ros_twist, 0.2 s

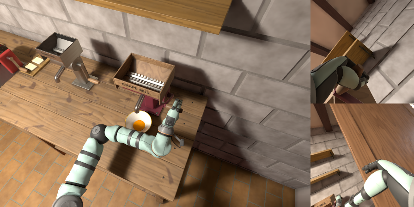R 342 -107 414, 24 97 -5, 89 -19 42, 81, tips 13 -10 103, 18 89 104, 3 90 105. L 666 413 288, 70 70 -13, -10 -8 -99, 0, tips 12 -36 102, 18 -40 105, 4 -37 103. Camera 420 69 908, 20 51 -84, 92 -39 -2

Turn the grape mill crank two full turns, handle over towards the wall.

right_twist: {linear: {x: 0.000, y: -0.003, z: 0.000}, angular: {x: 0.00, y: 0.00, z: 0.00}}
right_gripper: {position: 0.081}
right_thumb: {thumb_x: 0.000, thumb_y: 0.000, thumb_z: 0.000}
right_index: {index_x: 0.000, index_y: 0.000, index_z: 0.000}
right_middle: {middle_x: 0.000, middle_y: 0.000, middle_z: 0.000}
left_twist: {linear: {x: 0.068, y: 0.067, z: 0.106}, angular: {x: 0.17, y: -0.13, z: 0.04}}
left_gripper: {position: 0.000}
left_thumb: {thumb_x: 0.001, thumb_y: 0.008, thumb_z: -0.002}
left_index: {index_x: -0.003, index_y: -0.009, index_z: 0.005}
left_middle: {middle_x: -0.001, middle_y: -0.008, middle_z: 0.001}
